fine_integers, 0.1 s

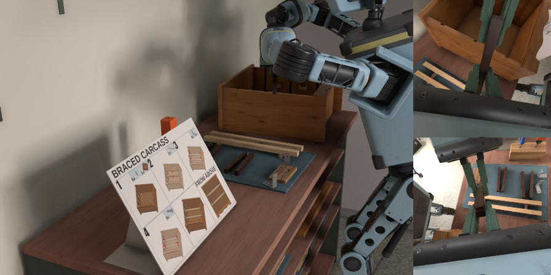R 417 -5 333, -14 69 -71, 98 20 0, 13. L 407 48 301, 15 -69 -71, -98 -20 -1, 13. Base. Camera 44 1826 750, 32 -88 -36, -94 -33 -2
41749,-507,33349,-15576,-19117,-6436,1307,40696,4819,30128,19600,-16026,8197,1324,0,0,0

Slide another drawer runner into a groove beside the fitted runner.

41740,-503,33344,-15565,-19112,-6430,8,40715,4808,30131,19610,-16017,8195,3424,8,7,2
